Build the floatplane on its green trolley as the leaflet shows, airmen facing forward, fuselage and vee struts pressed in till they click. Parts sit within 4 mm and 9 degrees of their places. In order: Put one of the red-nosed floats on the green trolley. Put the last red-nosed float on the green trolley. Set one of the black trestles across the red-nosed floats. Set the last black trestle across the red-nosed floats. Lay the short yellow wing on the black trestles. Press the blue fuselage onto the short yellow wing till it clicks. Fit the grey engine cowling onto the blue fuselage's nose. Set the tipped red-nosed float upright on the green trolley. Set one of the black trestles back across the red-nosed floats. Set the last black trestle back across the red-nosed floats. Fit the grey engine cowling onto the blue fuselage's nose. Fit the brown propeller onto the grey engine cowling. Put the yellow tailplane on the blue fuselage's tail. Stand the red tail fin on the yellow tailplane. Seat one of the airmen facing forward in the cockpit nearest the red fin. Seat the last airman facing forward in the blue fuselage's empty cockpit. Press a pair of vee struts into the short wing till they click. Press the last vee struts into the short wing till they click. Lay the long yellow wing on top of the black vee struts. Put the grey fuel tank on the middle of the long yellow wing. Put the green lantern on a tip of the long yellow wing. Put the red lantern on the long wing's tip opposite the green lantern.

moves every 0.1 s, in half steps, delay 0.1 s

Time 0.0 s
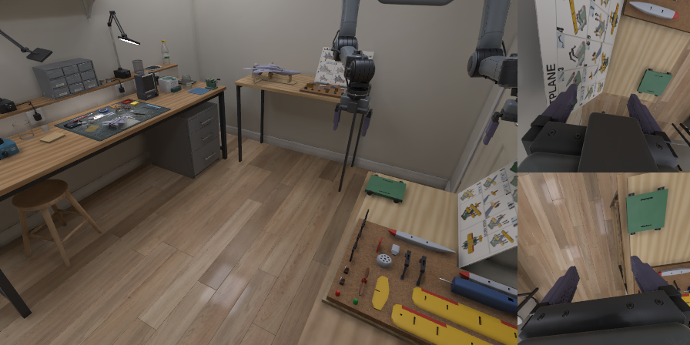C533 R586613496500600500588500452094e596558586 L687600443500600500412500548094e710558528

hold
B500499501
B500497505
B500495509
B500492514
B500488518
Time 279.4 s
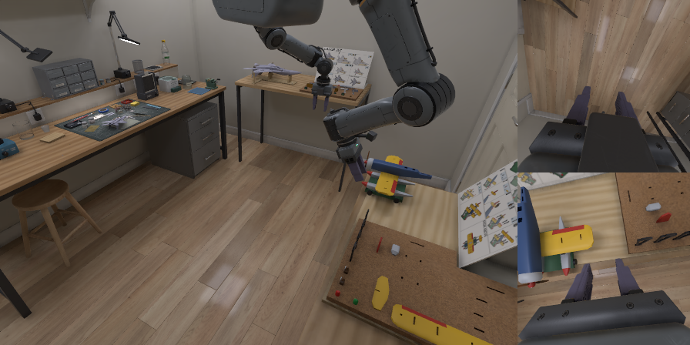C533 R594641463544587476452500412043e591551405 L584638617500600500408500540048e517543584

R500500500 L500500500
B500499500
B500493498
B499481496
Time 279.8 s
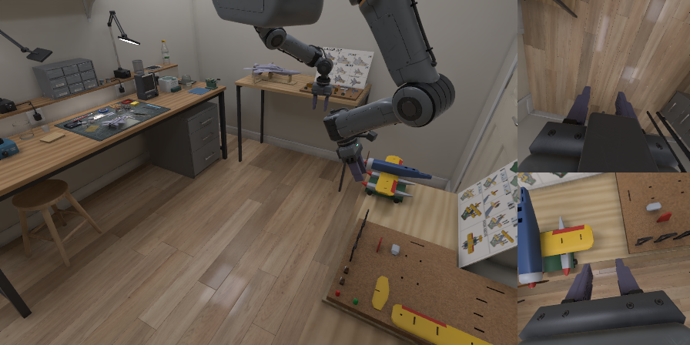C533 R594641463544587476452500412043e591551405 L584638617500600500408500540048e517543584

B498468493
B497457489
B496448487
B495442486
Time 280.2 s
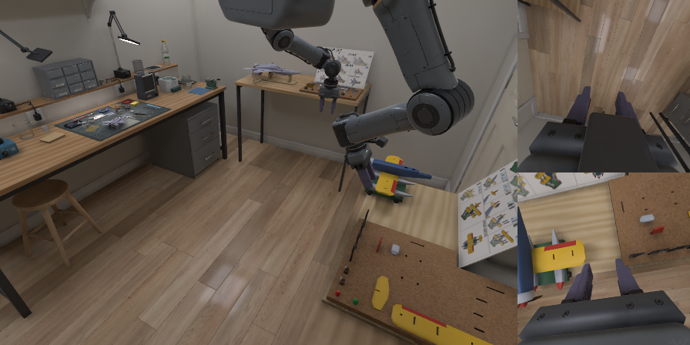C533 R601641447543587475450500414043e598551386 L596638601500600500409500542048e530543567

B495439485
B495440485
B496443486
B497449488
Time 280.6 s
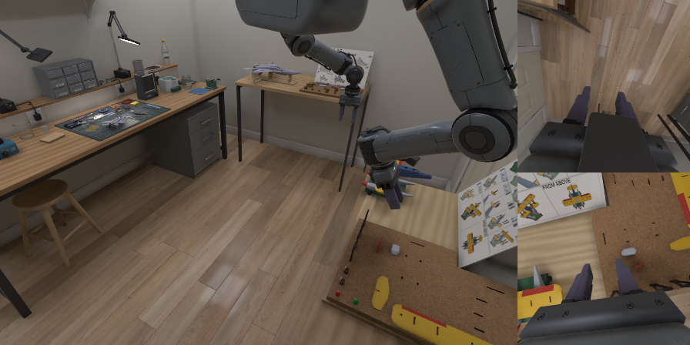C533 R612641423542587473446500416043e605551365 L612638577500600500411500546048e543543548

B497458490
B497468492
B498480495
hold
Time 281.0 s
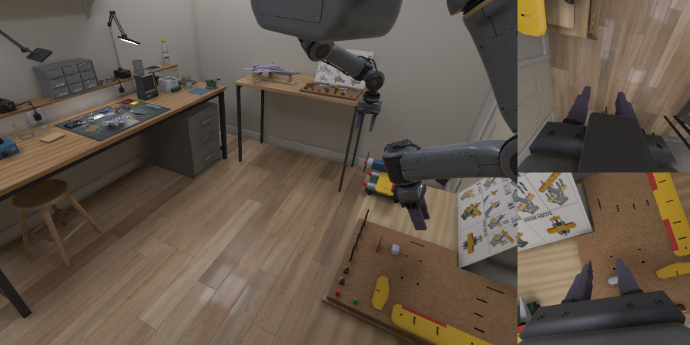C533 R620641402541587472444500417043e610551345 L625638556500600500413500549048e555543530

hold
hold
hold
hold
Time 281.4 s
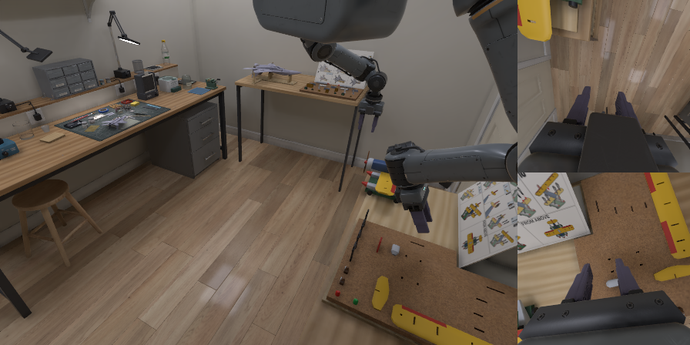C533 R620641401541587472443500418043e611551343 L626638555500600500413500549048e556543529

hold
R498500499
R492504494506508501500
R486512488513518500500
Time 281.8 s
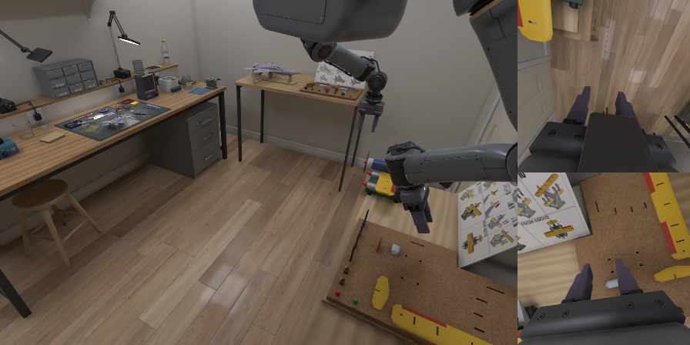C533 R620641401541587472443500418043e611551343 L626638555500600500413500549048e556543529

R472520479520530501500
R464524473526542502500
R458528468528548503500
R459530466530550504500
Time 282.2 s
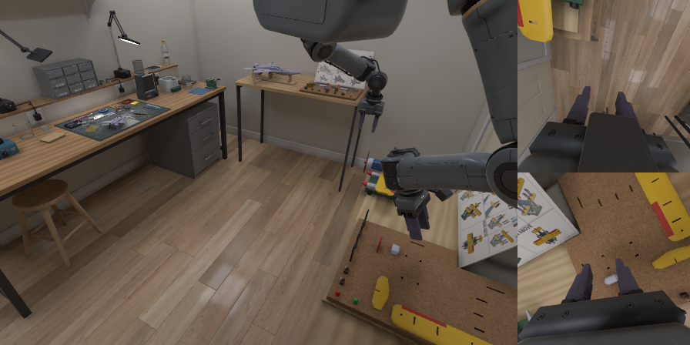C533 R614645397534591476426511433043e596553335 L626638555500600500413500549048e556543529

R459530466529554505500
R458530463526554506500
R460530464523554507500
R460530464521556508500
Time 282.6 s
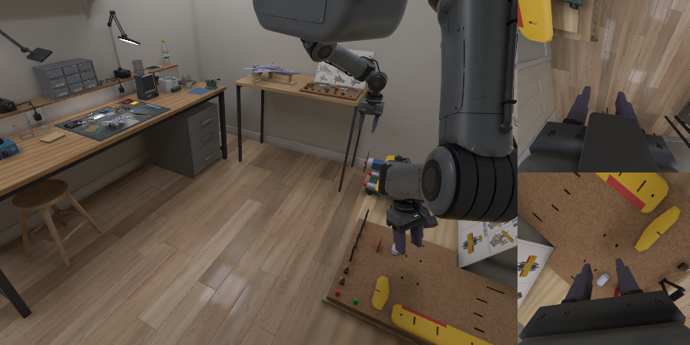C533 R605652389522596485406517471043e566551328 L626638555500600500413500549048e556543529

R460528464520556510500
R460528464520556510500
R460528464517556511500
R463526468514552512500
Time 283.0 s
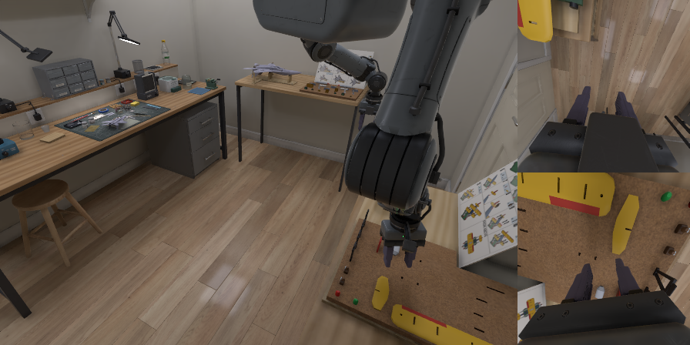C533 R595658381510599493402511516043e541548333 L626638555500600500413500549048e556543529

R471524474510542512500
R478522482506530510500
R488518492503516504500
R495514497
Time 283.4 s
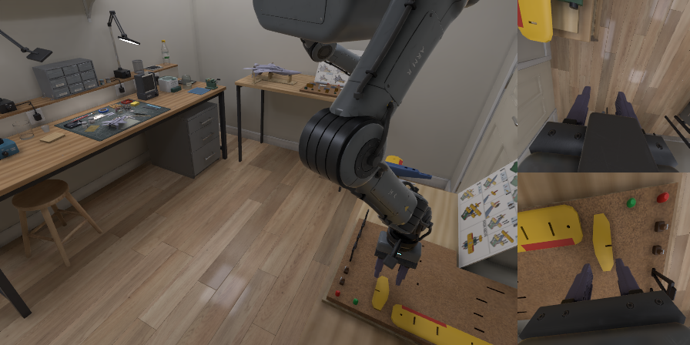C533 R588664375500600500413500549043e530547344 L626638555500600500413500549048e556543529

R501508498500502500500
hold
hold
hold
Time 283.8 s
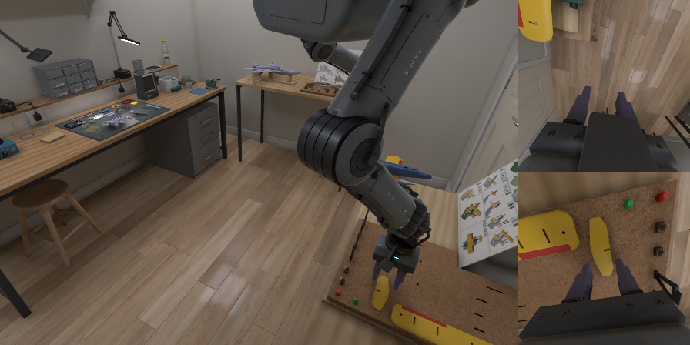C533 R588666375500600500414500550043e530548344 L626638555500600500413500549048e556543529

R500514500500498500500
R500526500
R502522501
R501514503
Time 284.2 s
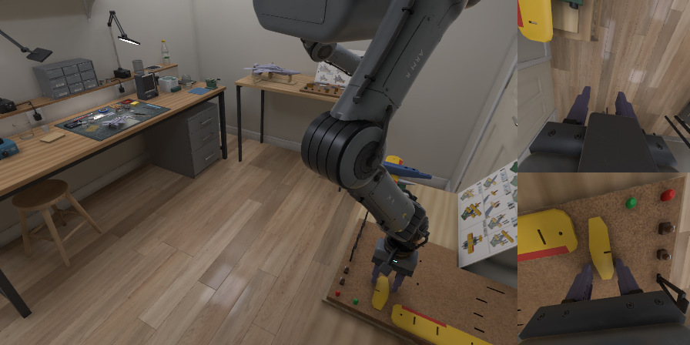C533 R588669375500600500413500550043e532549344 L626638555500600500413500549048e556543529

R499508502
hold
hold
R498500499500500500497
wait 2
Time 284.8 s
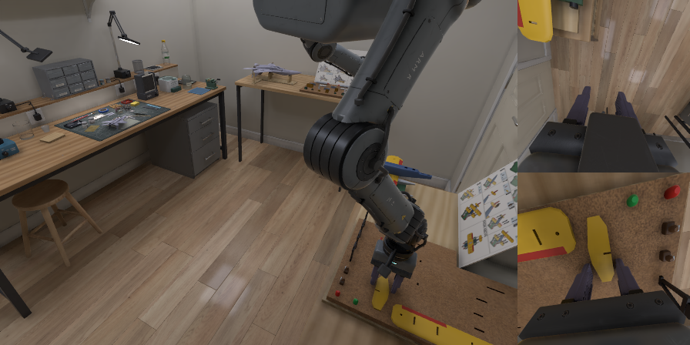C533 R588671375500600500413500550043e533550345 L626638555500600500413500549048e556543529

hold
R501500498500500500497
hold
R500500500500500500497
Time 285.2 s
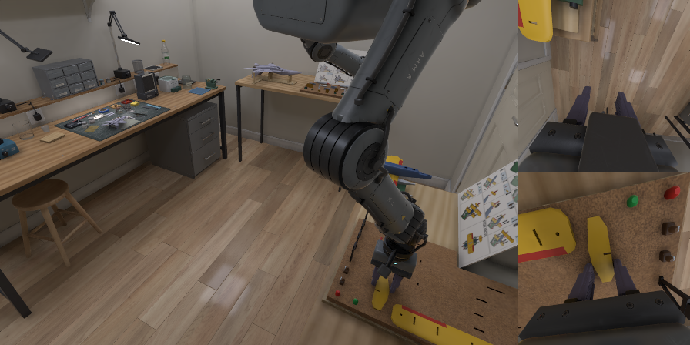C533 R588671375500600500413500550037e533550345 L626638555500600500413500549048e556543529

hold
R499500502500500500497
hold
R500500500500500500497
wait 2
R502482501e488494501
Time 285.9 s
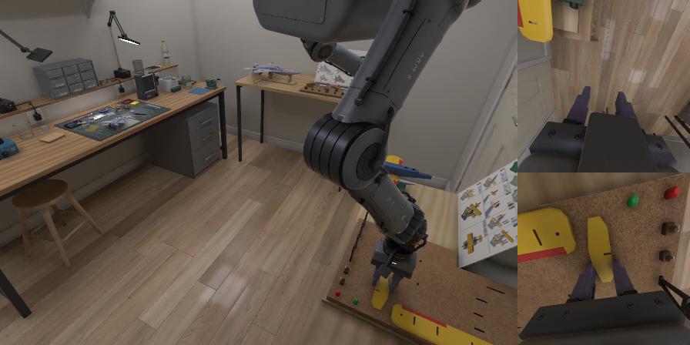C533 R588671375500600500413500550033e533550345 L626638555500600500413500549048e556543529

R504462504500496500500e482486495
R514454521500480500500
R527454536500464500500
R536464552500452500500
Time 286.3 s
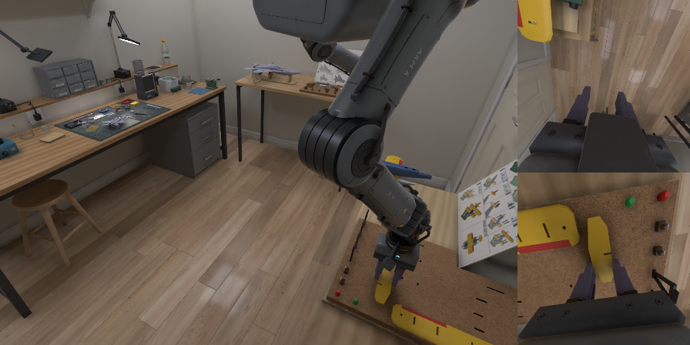C533 R589664377500600500410500544033e531548343 L626638555500600500413500549048e556543529

R543478562500442500500
R547484566500438500500
R548484565500438500500
R545486565502438501500
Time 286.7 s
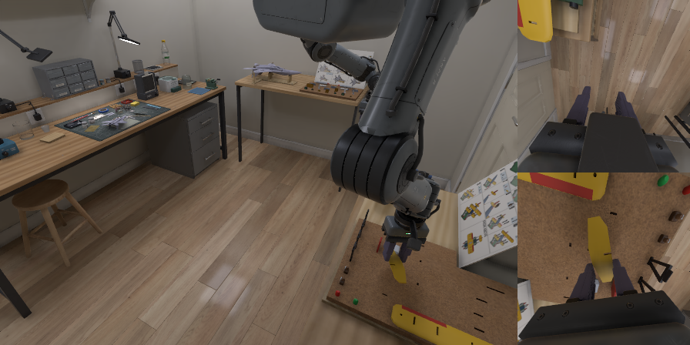C533 R598658390500600500400500503033e544552338 L626638555500600500413500549048e556543529

R545486565502438501500
R545486565500438500500
R545486565500440500500
R545484565500440500500
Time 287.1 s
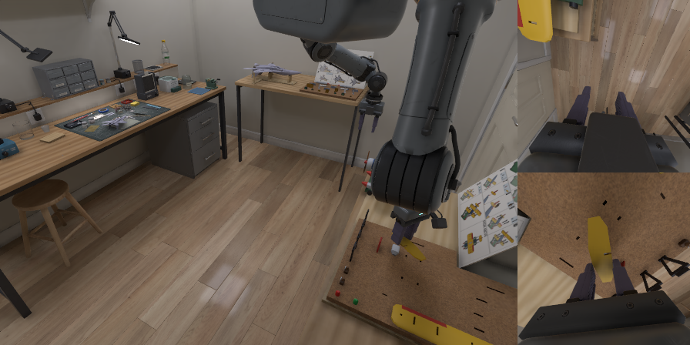C533 R608655404500600500410500456033e560558341 L626638555500600500413500549048e556543529

R544484565500438500500
R545486565502438501500e552522553
R545486565501440503500
R544486567500440500500
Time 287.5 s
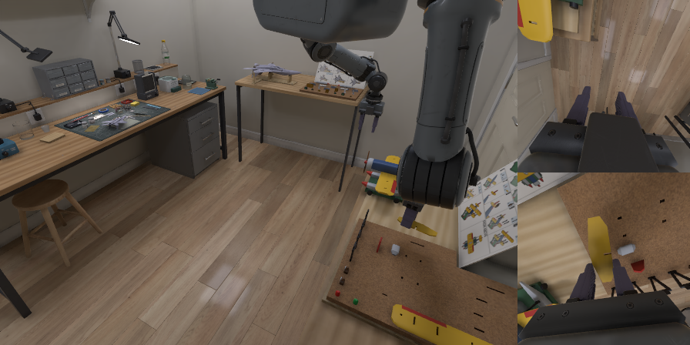C533 R619651419500600500441500420033e573564351 L626638555500600500413500549048e556543529

R546484564500438500500
R546484564500438500500
R544486567500438500500
R545486565500440500500
